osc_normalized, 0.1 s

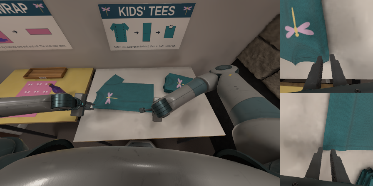R 393 -80 51, 35 -1 -94, 94 -1 35, 20. L 399 365 52, 35 0 -94, -94 1 -35, 20. Base. Head 3 56. Camera 125 6 668, 56 3 -83, 5 -100 0

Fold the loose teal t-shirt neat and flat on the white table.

[0.043, -0.002, 0.028, -0.003, 0.030, 0.000, 0.59, 0.045, 0.004, 0.025, -0.004, 0.030, 0.000, 0.58, 0.000, 0.000, 0.000, 0.000, 0.000]
